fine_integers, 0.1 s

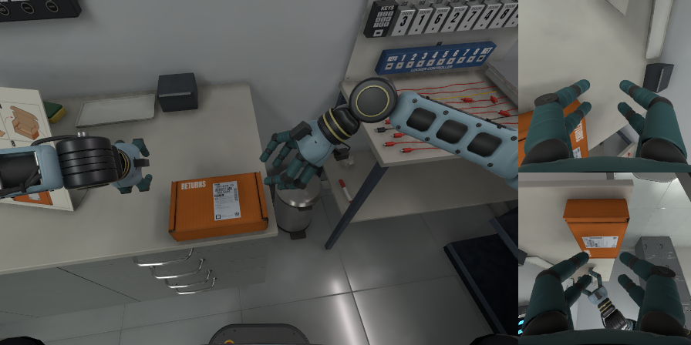R 425 -32 1073, -9 66 -74, -99 -14 0, 40, tips 19 -29 131, 19 28 131, -19 28 131, -19 -28 131. L 472 277 1025, 57 15 -81, 80 11 59, 39, tips 18 28 131, 19 -28 131, -19 -28 131, -19 28 131. Base. Head 0 55. Camera 126 0 1492, 58 0 -82, 0 -100 0
42504,-3200,107309,-19290,16814,7409,4050,1905,-2866,13143,1857,2804,13122,-1857,2790,13116,-1857,-2772,13118,47245,27652,102496,17452,20447,7197,3939,1828,2784,13136,1857,-2775,13131,-1857,-2793,13139,-1857,2785,13100,0,0,0,-39,9555

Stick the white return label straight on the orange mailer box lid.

done
